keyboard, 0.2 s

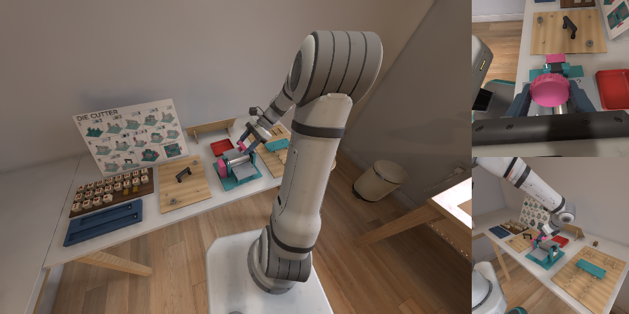R 31 481 480, -63 72 -29, -42 0 91, 56. Base. Camera 657, 0 75 66, 100 0 0

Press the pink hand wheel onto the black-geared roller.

> d39 f3 w24 k3 j7 x10
